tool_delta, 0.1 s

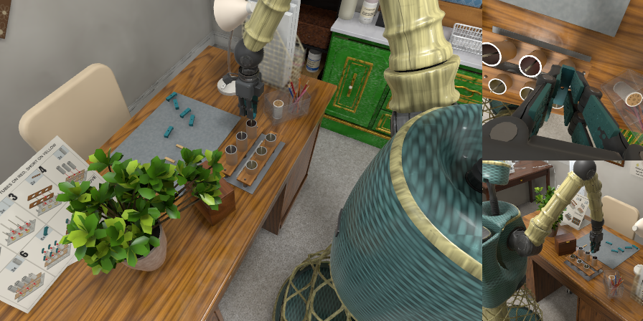R 6 753 775, -1 100 0, 51 0 86, 15. Base. Camera 942, -2 80 59, 100 3 0

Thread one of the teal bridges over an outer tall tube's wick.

R494512511499500501485 B500500500
